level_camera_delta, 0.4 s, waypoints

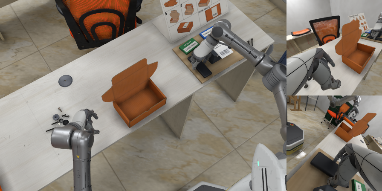R 281 1274 855, 0 100 0, -83 0 -55, 37, tips 12 12 134, 16 83 135, 7 47 80, -11 44 71. L -210 1157 478, 42 90 8, 19 0 -98, 31, tips 13 -18 134, 16 -83 136, 7 -47 80, -11 -44 71. Base. Camera 1302, -1 88 47, 100 1 0

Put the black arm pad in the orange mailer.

R500500500500500500495t500505500i500494499m500500500r500500500 L500500500500500500501t500500500i500500500m500500499r500500499 B500500500
